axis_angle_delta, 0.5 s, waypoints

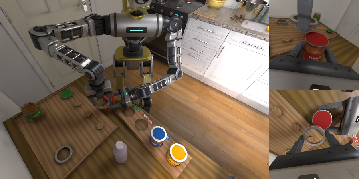R 436 -195 127, 0 0 -100, -25 97 0, 73. L 391 -165 61, 10 -96 -26, -99 -11 0, 69. Base. Camera 828 -77 674, -65 8 -76, 7 100 4

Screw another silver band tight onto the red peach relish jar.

right position: -4.1 2.3 -0.1; rotation: 0.00 0.00 1.00 31.2; gripper: 6.6
left position: 0.0 0.0 0.0; rotation: 0.20 -0.04 0.98 0.1; gripper: 5.9
base: 0.0 0.0 0.0
